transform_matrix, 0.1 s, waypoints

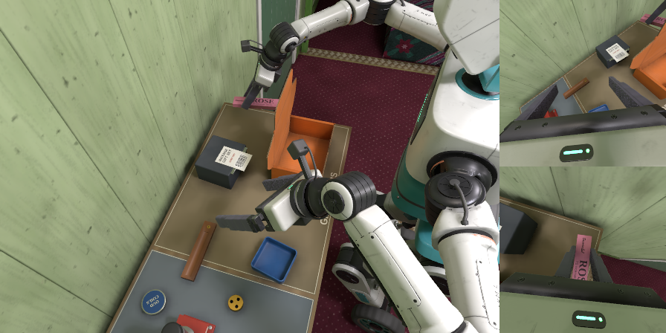R 632 -22 79, 41 14 -90, 33 -94 0, 35. L 404 383 231, 71 -5 -70, -26 -94 -20, 128. Base. Camera 210 677 842, 31 -50 -81, -88 -47 -4
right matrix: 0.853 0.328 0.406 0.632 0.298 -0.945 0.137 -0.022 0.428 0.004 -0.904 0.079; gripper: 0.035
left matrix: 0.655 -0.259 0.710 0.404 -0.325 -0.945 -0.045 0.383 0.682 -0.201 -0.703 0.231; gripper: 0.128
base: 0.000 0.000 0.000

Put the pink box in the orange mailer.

right matrix: 0.763 0.486 0.425 0.633 0.450 -0.872 0.189 -0.025 0.463 0.047 -0.885 0.157; gripper: 0.030
left matrix: 0.624 -0.060 0.779 0.443 -0.137 -0.990 0.033 0.440 0.770 -0.128 -0.626 0.198; gripper: 0.124
